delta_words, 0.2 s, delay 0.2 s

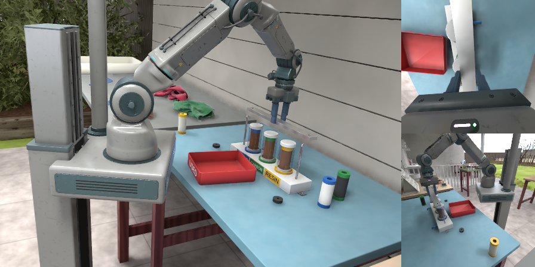R 314 356 1202, -1 100 0, 89 1 45, 34. Base. Camera 557, 3 34 94, 100 -7 0

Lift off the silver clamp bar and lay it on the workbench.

R right 79 down 37 away 33 tipaway 0 close 9
